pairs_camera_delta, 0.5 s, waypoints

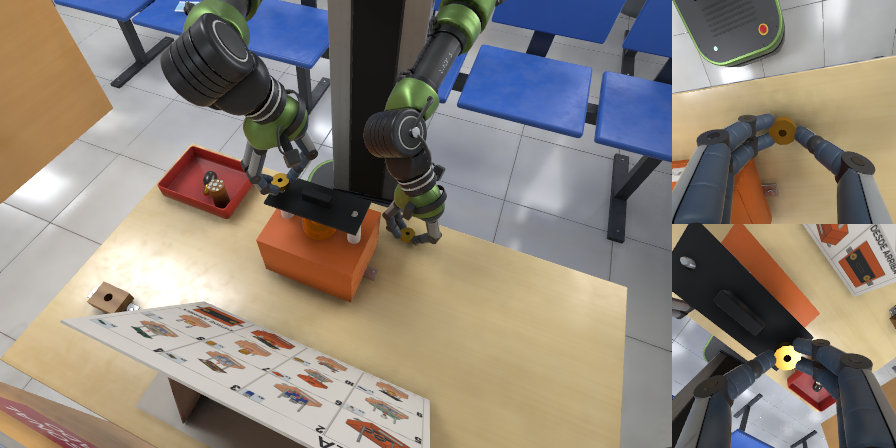R -85 -71 654, -3 59 81, -89 35 -29, 17, tips 0 -16 143, 12 18 145, -12 18 145. L 141 19 804, -2 54 84, 78 53 -32, 19, tips 0 19 144, 12 -19 146, -12 -16 146. Base. Camera 693, -2 -57 -82

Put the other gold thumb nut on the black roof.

R: position x=+0 y=+0 z=+0 grip=-15 thumb thumb_x=+0 thumb_y=+29 thumb_z=-15 index index_x=+0 index_y=-26 index_z=-13 middle middle_x=+0 middle_y=-28 middle_z=-13 | L: position x=-10 y=-61 z=-97 rotation rx=-3.5 ry=-14.4 rz=-15.2 grip=-15 thumb thumb_x=+0 thumb_y=-19 thumb_z=-8 index index_x=+0 index_y=+19 index_z=-7 middle middle_x=+0 middle_y=+14 middle_z=-5 | base forward=+0 left=+0 turn_left=+0.0
